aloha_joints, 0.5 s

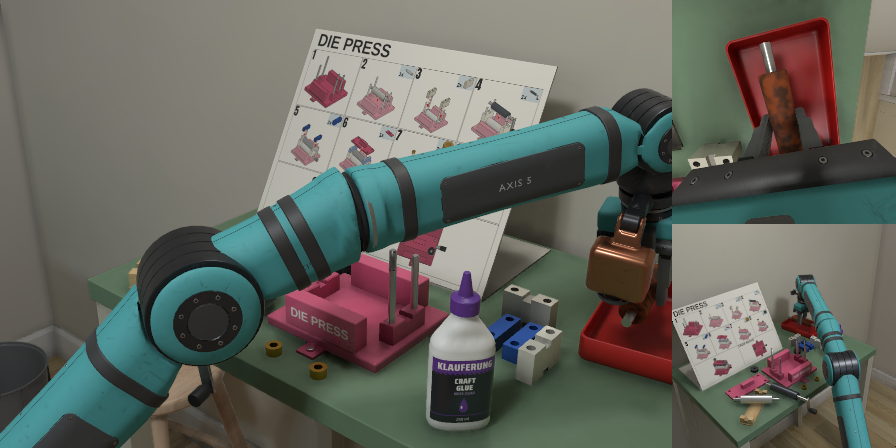R joints 47 40 42 2 90 139, 741 -718 62, 13 -8 -99, -10 -99 7, 33. Camera -274 -767 578, 82 40 -41, 43 -90 -1
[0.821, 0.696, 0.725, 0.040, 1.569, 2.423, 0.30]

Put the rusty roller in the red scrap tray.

[0.821, 0.674, 0.833, 0.040, 1.483, 2.420, 0.22]
